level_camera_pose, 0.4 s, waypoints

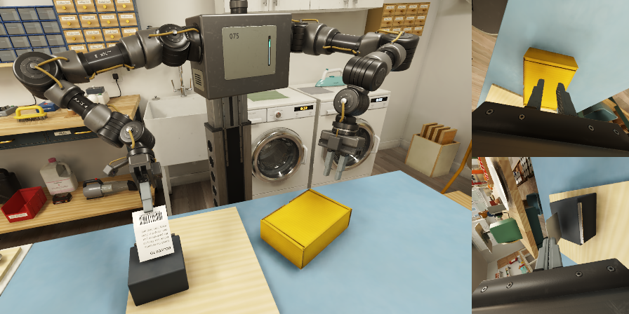R -226 365 465, 27 56 -78, -18 83 53, 0. L 268 385 621, -19 96 -20, 63 -4 -78, 25. Base. Camera 1304, -2 45 89, 100 5 0
R443591366527556422482583553000 L567596405481596480563496422025 B500500500

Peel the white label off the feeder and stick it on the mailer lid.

R455587366547555431471583547000
